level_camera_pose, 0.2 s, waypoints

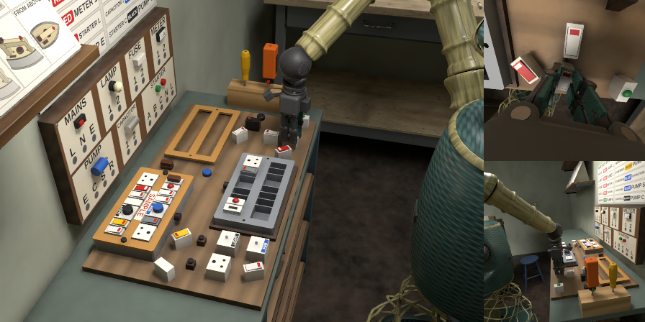R 138 901 1280, 0 100 -1, 43 1 90, 22. Camera 965, 0 62 79, 100 1 0
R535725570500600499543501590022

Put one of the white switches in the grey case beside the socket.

R534721570500600499543501590009
